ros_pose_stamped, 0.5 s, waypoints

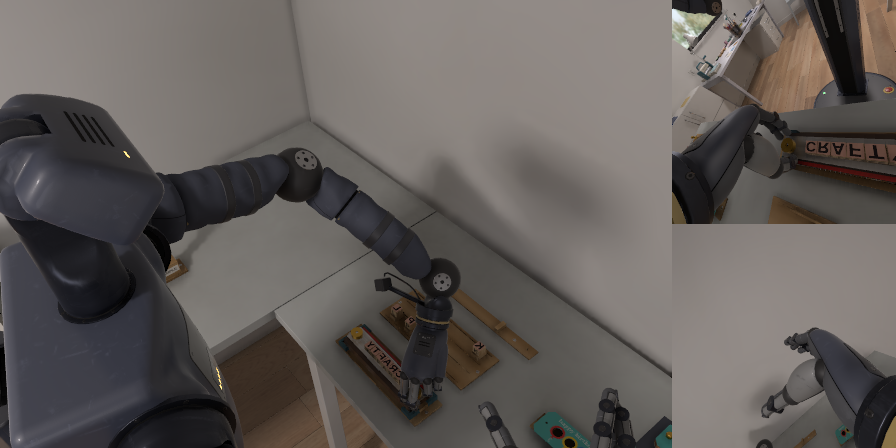R 418 -276 1305, 50 87 3, 85 -50 20, 96, tips 15 -12 123, 21 106 124, 4 106 125, -13 107 122, -28 104 102. L 443 55 865, -4 -3 -100, 73 68 -5, 33, tips 16 -24 124, 24 -71 126, 6 -71 125, -10 -40 61, -21 -39 55. Camera 145 -516 1878, 24 70 -67, 90 -42 -12
right_pose: {position: {x: 0.4175, y: -0.2763, z: 1.3049}, orientation: {x: -0.565, y: -0.406, z: -0.655, w: 0.296}}
right_gripper: {position: 0.0960}
right_thumb: {thumb_x: 0.0149, thumb_y: -0.0120, thumb_z: 0.1231}
right_index: {index_x: 0.0211, index_y: 0.1056, index_z: 0.1242}
right_middle: {middle_x: 0.0039, middle_y: 0.1063, middle_z: 0.1253}
right_ring: {ring_x: -0.0125, ring_y: 0.1067, ring_z: 0.1216}
right_little: {little_x: -0.0281, little_y: 0.1044, little_z: 0.1022}
left_pose: {position: {x: 0.4434, y: 0.0545, z: 0.8647}, orientation: {x: -0.397, y: -0.918, z: 0.020, w: 0.013}}
left_gripper: {position: 0.0325}
left_thumb: {thumb_x: 0.0160, thumb_y: -0.0235, thumb_z: 0.1244}
left_index: {index_x: 0.0236, index_y: -0.0709, index_z: 0.1258}
left_middle: {middle_x: 0.0064, middle_y: -0.0712, middle_z: 0.1250}
left_ring: {ring_x: -0.0099, ring_y: -0.0405, ring_z: 0.0612}
left_little: {little_x: -0.0215, little_y: -0.0390, little_z: 0.0547}

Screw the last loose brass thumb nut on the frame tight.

right_pose: {position: {x: 0.4171, y: -0.2773, z: 1.3047}, orientation: {x: -0.565, y: -0.405, z: -0.655, w: 0.296}}
left_pose: {position: {x: 0.4453, y: 0.0526, z: 0.8651}, orientation: {x: -0.350, y: -0.936, z: 0.023, w: 0.012}}
left_gripper: {position: 0.0310}
left_thumb: {thumb_x: 0.0151, thumb_y: -0.0239, thumb_z: 0.1245}
left_index: {index_x: 0.0237, index_y: -0.0705, index_z: 0.1259}
left_middle: {middle_x: 0.0062, middle_y: -0.0698, middle_z: 0.1255}
left_ring: {ring_x: -0.0099, ring_y: -0.0406, ring_z: 0.0657}
left_little: {little_x: -0.0214, little_y: -0.0391, little_z: 0.0596}
